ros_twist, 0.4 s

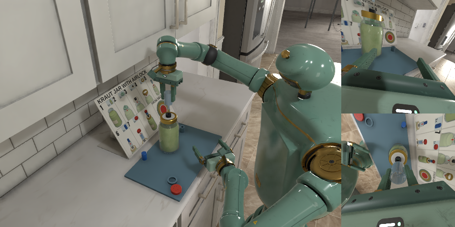R 500 -220 1189, 0 0 -100, 86 -50 0, 35. L 339 -121 1011, 34 -94 0, -94 -34 0, 110. Base. Camera 493 724 1730, 0 -84 -55, -100 1 -2

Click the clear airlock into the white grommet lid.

right_twist: {linear: {x: 0.003, y: 0.004, z: -0.054}, angular: {x: 0.00, y: 0.00, z: 0.00}}
right_gripper: {position: 0.023}
left_twist: {linear: {x: 0.000, y: 0.000, z: 0.000}, angular: {x: 0.00, y: 0.00, z: 0.00}}
left_gripper: {position: 0.110}
cmd_vel: {linear: {x: 0.000, y: 0.000}, angular: {z: 0.000}}
